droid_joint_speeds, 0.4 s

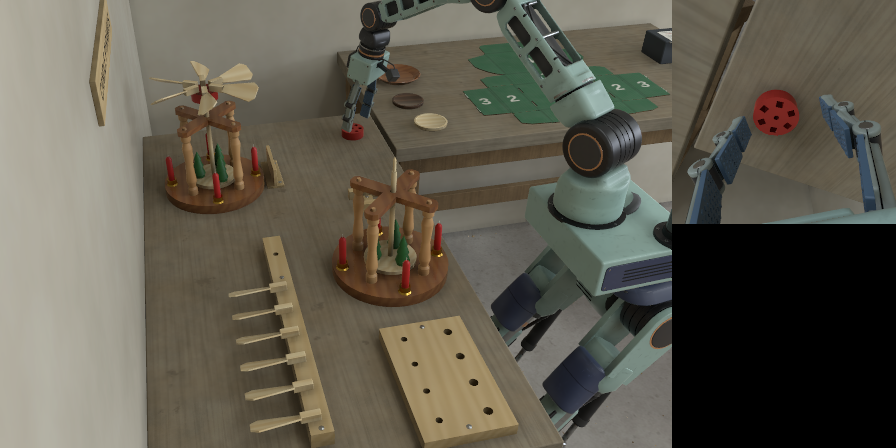R joints 66 46 2 73 3 50 -19, 325 -588 64, 14 -14 -98, 74 68 0, 80. Torso joints 297. Base. Camera 823 1000 900, -22 -79 -58, -96 27 -1

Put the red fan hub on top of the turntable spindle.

[0.02, 0.05, 0.00, -0.06, 0.00, 0.02, -0.02, 0.42, 0.000, 0.000, 0.000, 0.000]
